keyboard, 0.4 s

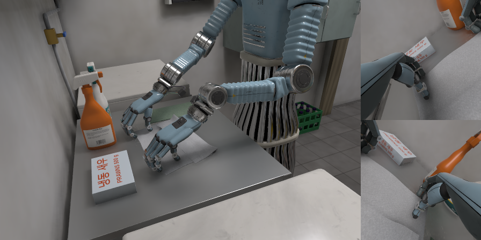R -181 462 792, 0 100 0, -85 0 -52, 48, tips 16 57 128, 25 121 128, 7 122 127, -11 122 123, -28 125 106. L -77 462 601, 0 100 0, 90 0 43, 51, tips 16 -55 128, 25 -122 128, 7 -122 127, -11 -122 123, -27 -125 106. Camera 479, -4 47 88, 100 8 0

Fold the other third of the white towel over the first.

R> d4 w3 x13 thumb 0 5 -1 index 0 -6 0 middle 0 -6 0 ring 0 -6 0 little 0 -7 0 L> d5 w3 x13 thumb 0 -2 0 index 0 6 0 middle 0 6 0 ring 0 6 0 little 0 7 0
